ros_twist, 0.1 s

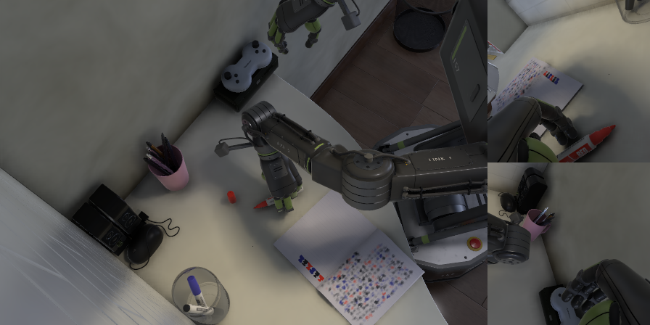R 436 -112 287, 0 0 -100, 100 0 0, 36, tips 15 21 124, 21 72 126, 4 72 125, -12 73 122, -27 75 110. L 520 119 15, 0 4 -100, 27 -96 -4, 34, tips 15 -23 124, 23 -72 126, 6 -72 125, -10 -40 66, -21 -39 60. Camera 531 564 1259, 4 -40 -91, -99 12 -10

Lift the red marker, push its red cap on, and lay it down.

right_twist: {linear: {x: 0.000, y: 0.000, z: 0.000}, angular: {x: 0.00, y: 0.00, z: 0.00}}
right_gripper: {position: 0.036}
right_thumb: {thumb_x: 0.000, thumb_y: 0.000, thumb_z: 0.000}
right_index: {index_x: 0.000, index_y: 0.000, index_z: 0.000}
right_middle: {middle_x: 0.000, middle_y: 0.000, middle_z: 0.000}
right_ring: {ring_x: 0.000, ring_y: 0.000, ring_z: 0.000}
right_little: {little_x: 0.000, little_y: 0.000, little_z: 0.000}
left_twist: {linear: {x: 0.002, y: 0.003, z: -0.004}, angular: {x: 0.00, y: 0.00, z: 0.00}}
left_gripper: {position: 0.037}
left_thumb: {thumb_x: -0.002, thumb_y: 0.009, thumb_z: -0.002}
left_index: {index_x: 0.000, index_y: 0.000, index_z: 0.000}
left_middle: {middle_x: 0.000, middle_y: 0.000, middle_z: 0.000}
left_ring: {ring_x: 0.000, ring_y: 0.000, ring_z: 0.000}
left_little: {little_x: 0.000, little_y: 0.000, little_z: 0.000}
